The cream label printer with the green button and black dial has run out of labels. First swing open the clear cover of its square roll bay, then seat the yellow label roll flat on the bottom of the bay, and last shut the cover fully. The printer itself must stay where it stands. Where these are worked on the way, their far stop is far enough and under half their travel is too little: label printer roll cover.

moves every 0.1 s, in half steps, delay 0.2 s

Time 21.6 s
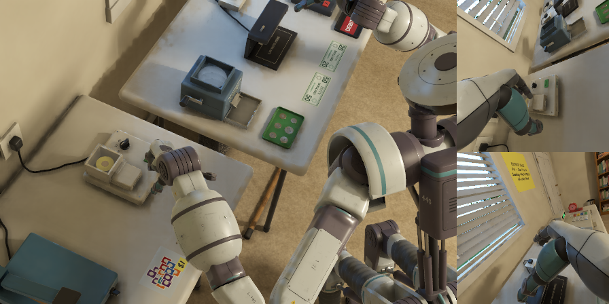C555 R598833641420554527524487596119t521486652i530630654m506630655e730871621 L490871485470595494519500402040t521484653i522400655m508446593e562844366

hold
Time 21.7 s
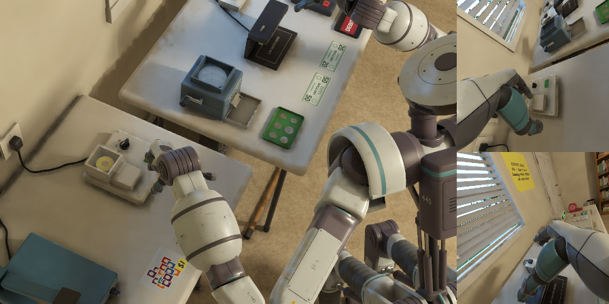C555 R598833641420554527524487596119t521486652i530630654m506630655e730871621 L490871485470595494519500402040t521484653i522400655m508446593e562844366

done
